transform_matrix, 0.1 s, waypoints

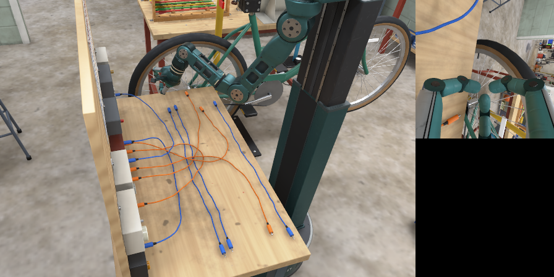R 411 -426 97, 20 -73 -65, -40 -67 63, 16, tips 0 -16 137, 14 8 137, -14 8 137. Base. Camera 796 858 938, -33 -67 -66, -91 41 5
matrix: 0.895 -0.400 0.198 0.411 -0.135 -0.666 -0.734 -0.426 0.425 0.630 -0.650 0.097; gripper: 0.016; thumb: 0.000 -0.016 0.137; index: 0.014 0.008 0.137; middle: -0.014 0.008 0.137
base: 0.000 0.000 0.000

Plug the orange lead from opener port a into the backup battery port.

matrix: 0.776 -0.626 0.080 0.356 -0.406 -0.592 -0.696 -0.401 0.483 0.508 -0.714 0.093; index: 0.014 0.008 0.136; middle: -0.014 0.008 0.136
